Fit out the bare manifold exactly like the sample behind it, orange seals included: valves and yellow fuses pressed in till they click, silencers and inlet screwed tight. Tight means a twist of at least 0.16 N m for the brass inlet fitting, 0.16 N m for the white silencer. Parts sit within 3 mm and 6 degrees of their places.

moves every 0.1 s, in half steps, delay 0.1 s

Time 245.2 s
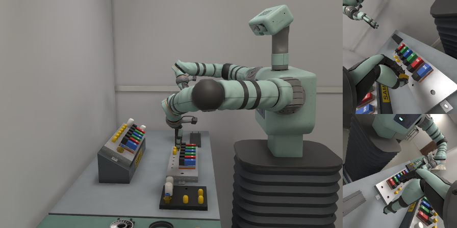C513 R519582655500600500522500402080t513493604i518586605m504586605e577545706 L505605574500600500493500400010t513473604i517450605m504451605e523539486

L492536596
L492542588
L493548576
L495544559
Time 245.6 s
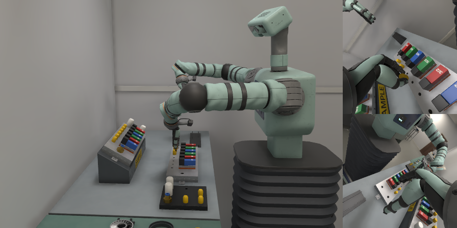C513 R519582655500600500522500402080t513493604i518586605m504586605e577545706 L504613592500600499493500400010t513473604i518450605m503451605e518544501

L496538544
L496528528
L500516516
L501506506t500491497i499505498
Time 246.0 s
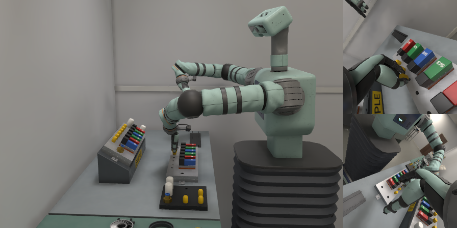C513 R519582655500600500522500402080t513493604i518586605m504586605e577545706 L502621602500600500493500400010t513473604i518450605m503451605e516551512

L500500500500500500500t500493498i499504499
L501498498
Lt500492498m500504498
hold
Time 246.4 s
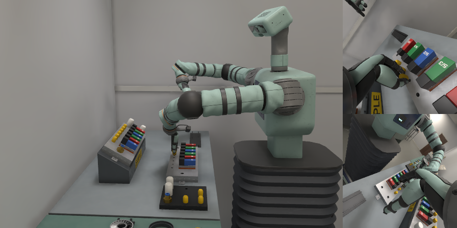C513 R519582655500600500522500402080t513493604i518586605m504586605e577545706 L502621603500600500493500400010t513473604i517450605m503451605e516552513

hold
L501498496
L501498494
hold
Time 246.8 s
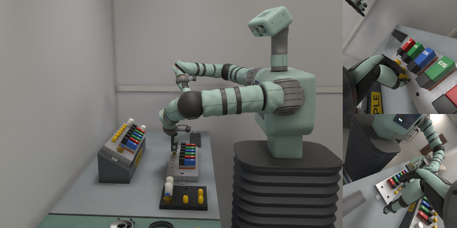C513 R519582655500600500522500402080t513493604i518586605m504586605e577545706 L502622602500600500493500400010t513473604i517450605m503451605e516552513

L503496497
hold
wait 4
L501504498502500500500
L502508500
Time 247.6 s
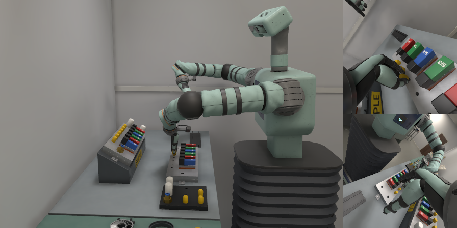C513 R519582655500600500522500402080t513493604i518586605m504586605e577545706 L502621602500600500493500400010t513473604i517450605m503451605e516552513

L502508500502500500500
L501506498502500500500e501506504
L501504498
L501504498
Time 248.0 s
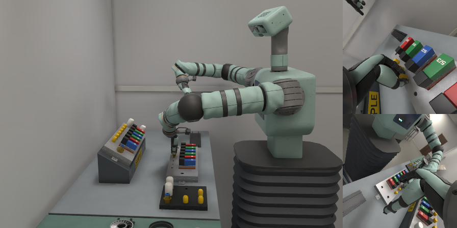C513 R519582655500600500522500402080t513493604i518586605m504586605e577545706 L502624602501600501493501400010t513473604i517450605m503451605e517554513

hold
hold
hold
L504502499t500488496i500507497m501505497
L504506499t500485495i500508497m501506497
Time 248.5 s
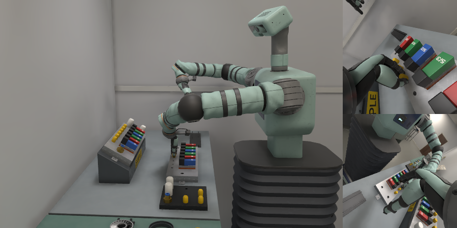C513 R519582655500600500522500402080t513493604i518586605m504586605e577545706 L502625602501600501493501400010t513473604i517450605m503451605e517555513

L501508498i500508497m501507497
L501508498t501485495
L503510497t501483494i499509497
L501512498t501481493i499510496m500508497
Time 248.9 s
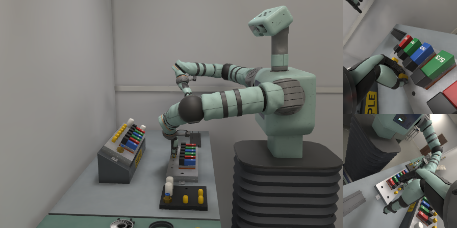C513 R519582655500600500522500402080t513493604i518586605m504586605e577545706 L502626602501600502493502400009t512473604i518451605m504451605e517556513

L501512498t502479492i499511496m500509496
L503510497
L501504498
L501498498
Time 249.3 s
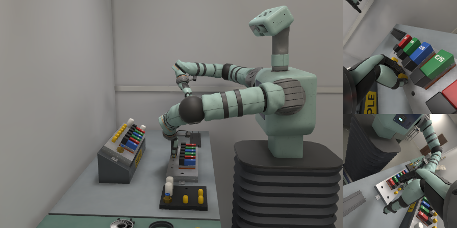C513 R519582655500600500522500402080t513493604i518586605m504586605e577545706 L502627602501600502493502400008t512472604i518451605m503451605e517557513

L501494498
L501492498
L503490497
Lt502481493i499510496
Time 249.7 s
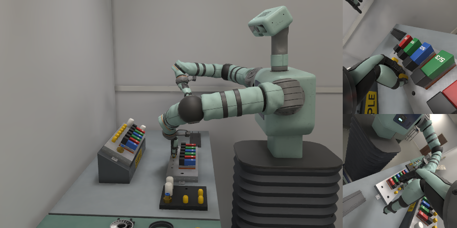C513 R519582655500600500522500402080t513493604i518586605m504586605e577545706 L502626602501600501493501400009t512472604i518450605m503451605e517556513

Lt502480492i499512495
hold
Lt502484495i499509497m501507497
Lt501495499i499503499m500503499
Lt500501500i500499500m500499500
Lt500501500i500499500
